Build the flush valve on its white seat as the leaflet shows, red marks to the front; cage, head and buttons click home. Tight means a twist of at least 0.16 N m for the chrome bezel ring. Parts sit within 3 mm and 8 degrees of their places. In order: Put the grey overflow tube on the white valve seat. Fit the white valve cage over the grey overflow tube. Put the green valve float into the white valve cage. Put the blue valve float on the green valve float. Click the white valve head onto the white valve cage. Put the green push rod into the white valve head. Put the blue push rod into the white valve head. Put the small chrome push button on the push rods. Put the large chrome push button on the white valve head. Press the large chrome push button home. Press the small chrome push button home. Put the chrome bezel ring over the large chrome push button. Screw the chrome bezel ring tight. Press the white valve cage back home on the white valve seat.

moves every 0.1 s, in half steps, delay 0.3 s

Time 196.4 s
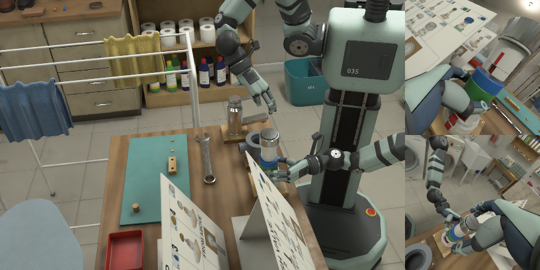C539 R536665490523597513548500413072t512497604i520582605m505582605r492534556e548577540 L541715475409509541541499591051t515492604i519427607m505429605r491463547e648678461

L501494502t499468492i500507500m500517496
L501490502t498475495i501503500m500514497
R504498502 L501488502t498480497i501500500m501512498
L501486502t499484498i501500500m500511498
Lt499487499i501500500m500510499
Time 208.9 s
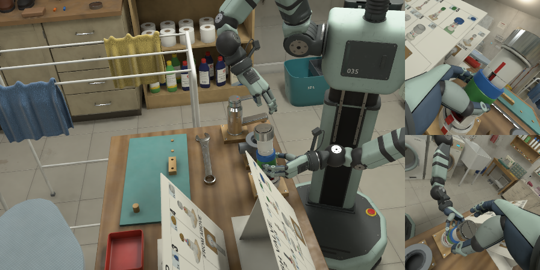C539 R536665490523597513548500413072t512497604i520582605m505582605r492534556e548577540 L540711476413514547548500588051t512493605i520430605m506429605r492465548e648671458

hold
L503498501
L501496502501500502500t505460488i498521496
hold
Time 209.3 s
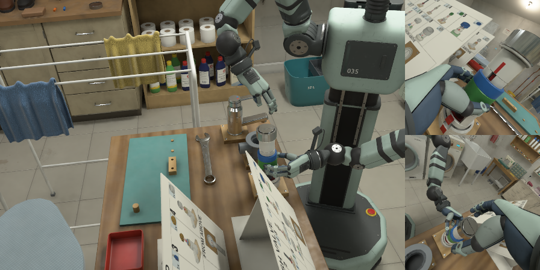C539 R536665490523597513548500413072t512497604i520582605m505582605r492534556e548577540 L541711476409510541541499591051t512493604i520430605m506429605r492464547e648674459

hold
hold
hold
L504498502501500502500
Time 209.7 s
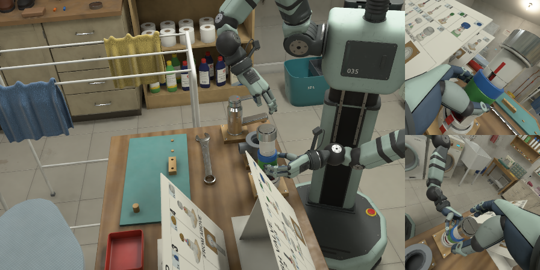C539 R536665490523597513548500413072t512497604i520582605m505582605r492534556e548577540 L541711476409509541541499591051t512493605i520430605m506429605r492464546e648674459

L506498501502500503500
L507500500505498507500t506460488
L509500499506498508500
L509500499505498507500
L506498498503498505500
hold
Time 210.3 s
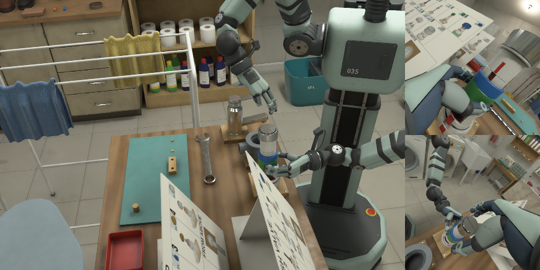C539 R536665490523597513548500413072t512497604i520582605m505582605r492534556e548577540 L542711476409506541541498591051t513493605i520430605m506429605r492464546e648675460

hold
L502500503
L504502502
L503504501
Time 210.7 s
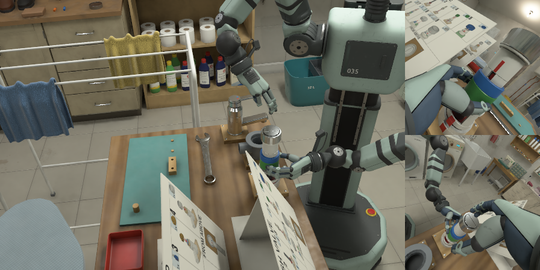C539 R536665490523597513548500413072t512497604i520582605m505582605r492534556e548577540 L542711475408502540540497592051t514493605i520430605m506430605r492464546e649677461

L503506501
L502506503
L502504503
hold
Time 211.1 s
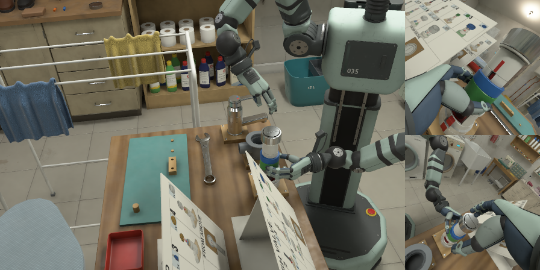C539 R536665490523597513548500413072t512497604i520582605m505582605r492534556e548577540 L542712475408502540540498592051t514493605i520430605m506430605r492464546e649678461

Lt502460489m499520495
L504500502
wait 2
L501496502t501460489
L501494502
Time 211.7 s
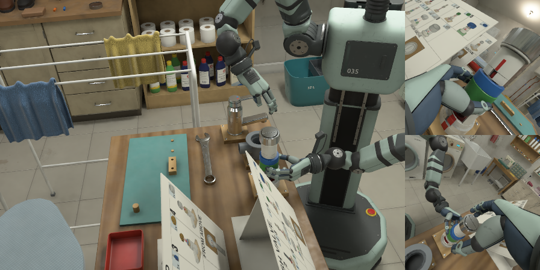C539 R536665490523597513548500413072t512497604i520582605m505582605r492534556e548577540 L542713475408502540540498592051t515493605i520429605m505430605r492464546e649679461

L500494500
L501496497
L501498497
hold
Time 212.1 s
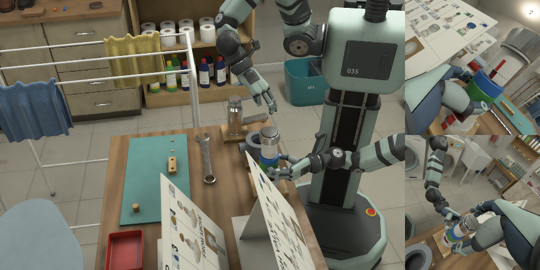C539 R536665490523597513548500413072t512497604i520582605m505582605r492534556e548577540 L542712475408502540540497592051t514493605i520429605m505430605r492464546e648678461

L503498501498500504500
L504500502495500506500
L505500504492500506500
L505500504492500506500
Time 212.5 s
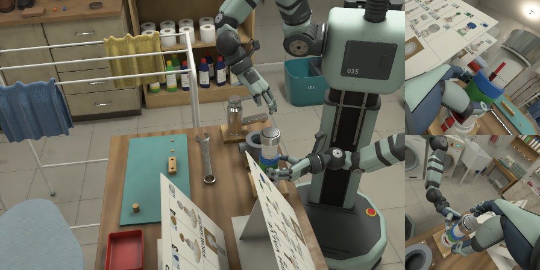C539 R536665490523597513548500413072t512497604i520582605m505582605r492534556e548577540 L542713475408502540540498592051t513493605i520430605m505430605r492464546e648678461

L504500502
L503502501
L502504503
L502504503
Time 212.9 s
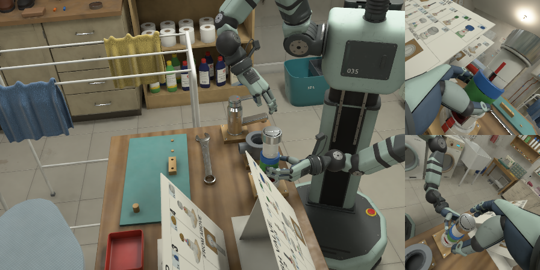C539 R536665490523597513548500413072t512497604i520582605m505582605r492534556e548577540 L542713475408500540540504592051t513493605i520430605m505430605r492464546e648680463

hold
hold
hold
L504504502
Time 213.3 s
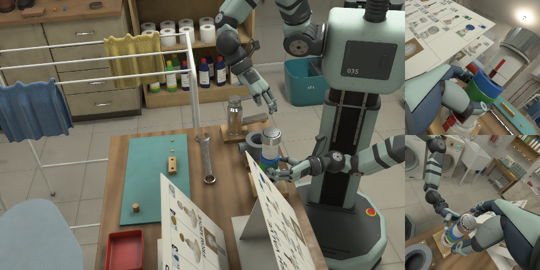C539 R536665490523597513548500413072t512497604i520582605m505582605r492534556e548577540 L542714475408500540540504592051t513493605i520430605m505430605r492464546e648681463

L504508502
L503514501
L503516501
L502518503
L504522502499500498500t498459488
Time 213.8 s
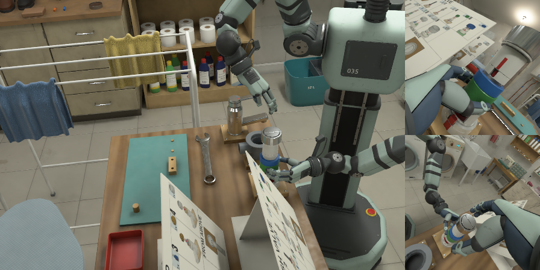C539 R536665490523597513548500413072t512497604i520582605m505582605r492534556e548577540 L543715475408500540540504592051t514493605i520430605m505430605r492464546e648682464

hold
hold
Lt499460488
hold
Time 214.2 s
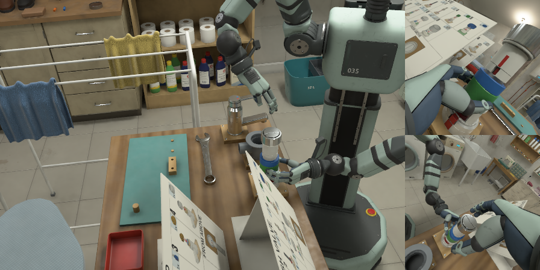C539 R536665490523597513548500413072t512497604i520582605m505582605r492534556e548577540 L543716475408498540540505592051t518493605i521429605m506430605r492464546e647683465

hold
hold
hold
L503518505498500497500
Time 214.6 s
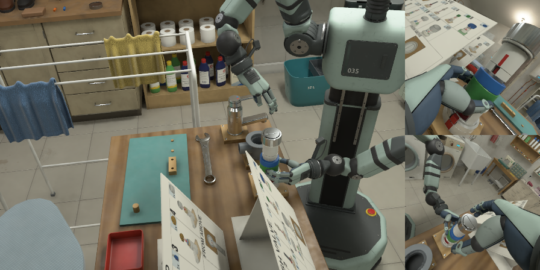C539 R536665490523597513548500413072t512497604i520582605m505582605r492534556e548577540 L543716475408498540540505592050t520492605i521429605m506430605r492464546e647684465

L503522505496500498500
L503526505494500499500
L503526505493502497500
L503524505
hold
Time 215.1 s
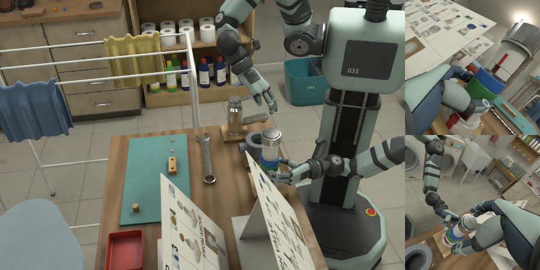C539 R536665490523597513548500413072t512497604i520582605m505582605r492534556e548577540 L542716475408498540539507592050t521492605i521429605m506430605r492464546e647684466

hold
L502516503503500493500
L502510503504500492500e511502495
L504502502505500494500e510494490
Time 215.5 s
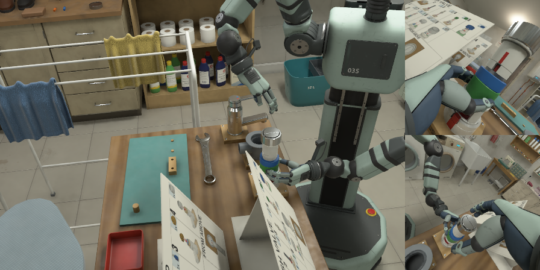C539 R536665490523597513548500413072t512497604i520582605m505582605r492534556e548577540 L543717475408498540540511591050t523492604i521429605m507430605r492464546e646685467

L504496502505502494500e508490487
L504492502507502495500
L504488502505500497500
L501486502t501461488i498521497m500520494
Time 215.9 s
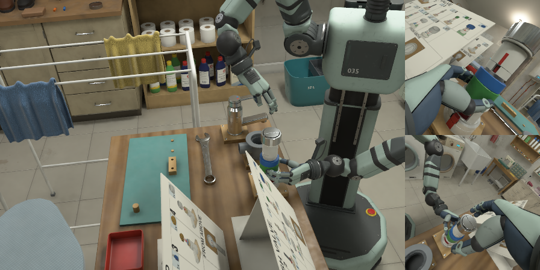C539 R536665490523597513548500413072t512497604i520582605m505582605r492534556e548577540 L543717475408499540539508592050t521492604i521429605m506430605r492464546e647685466

L503484501
L503488501
L503488501
hold
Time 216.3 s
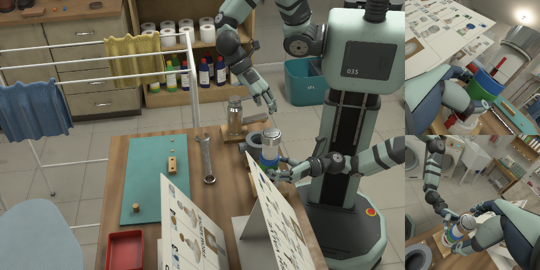C539 R536665490523597513548500413072t512497604i520582605m505582605r492534556e548577540 L543715475408500540540504592050t518492605i520429605m505430605r492464546e648682464

Lt504460488
hold
hold
L503496501t506460488m500520494
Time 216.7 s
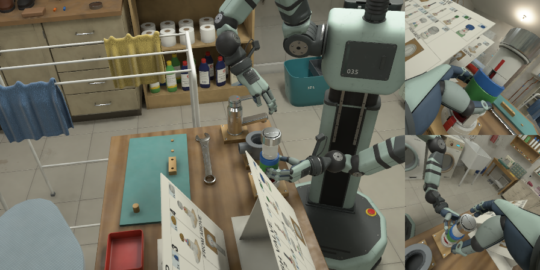C539 R536665490523597513548500413072t512497604i520582605m505582605r492534556e548577540 L543714475408501540540504592050t516492605i519429605m505430605r492464546e649681463

L501502502
L502506503
L504508502t504469493i499516498m500515496
Lt500489499i500505500m500505499
Lt497500500i499500500m500499500
Lt497500500i500499500
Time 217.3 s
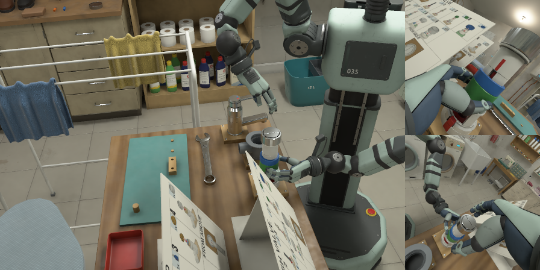C539 R536665490523597513548500413072t512497604i520582605m505582605r492534556e548577540 L543714475408500540540505592050t518492605i519429605m505430605r492464546e648682464

Lt498500500m500499500
Lt499500500i500499500m500499500
Lt500502500i500497500m500497500
Lt499505499i500493500m500493500r500501503
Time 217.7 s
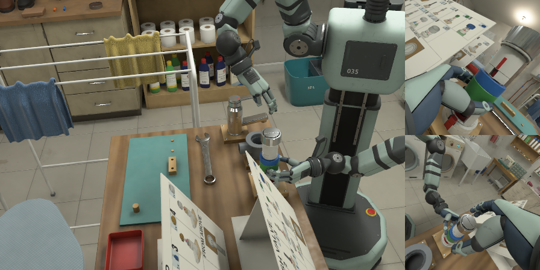C539 R536665490523597513548500413072t512497604i520582605m505582605r492534556e548577540 L543715475408500540540504592054t517495604i519428605m505429605r492464546e648683464

Lt498507499i501491500m500491500r500501504
Lt497508500i501490500m500490500r500500505
Lt497507500i501491499m501491500r500501505
Lt498504501i500496500r500501504
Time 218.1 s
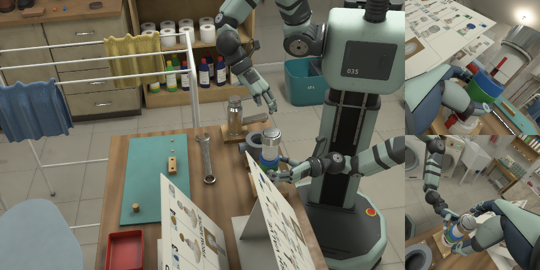C539 R536665490523597513548500413072t512497604i520582605m505582605r492534556e548577540 L543715475408500540540504592058t517496604i519426605m505426605r492464547e648683464

Lm500498500r500501503
Li500502501m500501500
L503500501m500502500r500500501
L510498498i500502500r500500501
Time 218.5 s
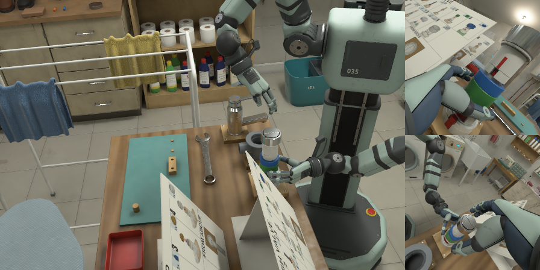C539 R536665490523597513548500413072t512497604i520582605m505582605r492534556e548577540 L543715475408500540540504592081t513506604i520412605m505414605r492466553e648683464

L521498492
L542496483
L560494478
L576484469499500496500
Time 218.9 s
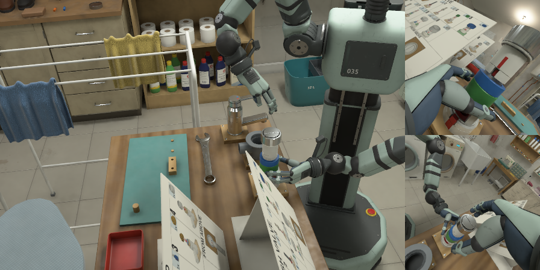C539 R536665490523597513548500413072t512497604i520582605m505582605r492534556e548577540 L543715475408500540540504592079t513506604i520415606m505415605r492466555e649683464

L582476467500502490500
L578470468502502489500
L565470474500502490500
L545478484500502493500
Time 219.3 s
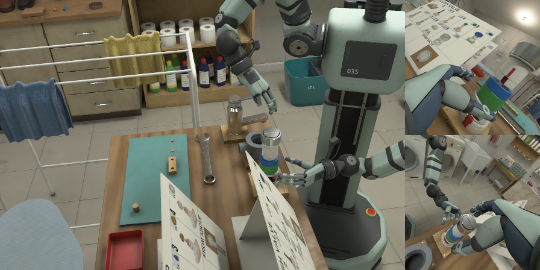C539 R536665490523597513548500413072t512497604i520582605m505582605r492534556e548577540 L554714470408501540540504592079t513506605i520415605m505415605r492466556e657679458

L529486489501502494500
L514492495
hold
hold
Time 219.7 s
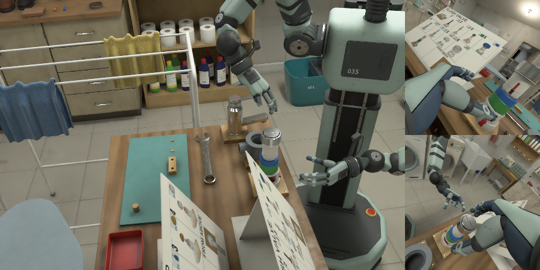C539 R536665490523597513548500413072t512497604i520582605m505582605r492534556e548577540 L568709465409508541541500591079t513506605i520415605m505415605r492466556e669667451

hold
hold
hold
hold
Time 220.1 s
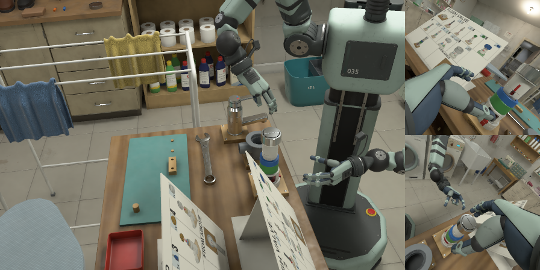C539 R536665490523597513548500413072t512497604i520582605m505582605r492534556e548577540 L569708464409509541541499591079t513506605i520415605m505415605r492466556e670665450

hold
hold
hold
hold
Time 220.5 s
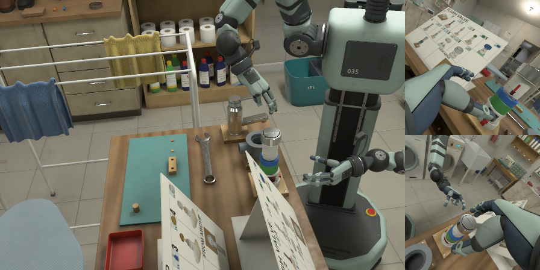C539 R536665490523597513548500413072t512497604i520582605m505582605r492534556e548577540 L569708464409509541541499591079t513506605i520415605m505415605r492466556e670665450

hold
hold
hold
hold
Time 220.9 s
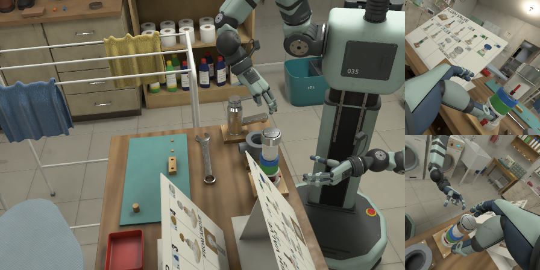C539 R536665490523597513548500413072t512497604i520582605m505582605r492534556e548577540 L569708464409509541541499591079t513506605i520415605m505415605r492466556e670665450

done
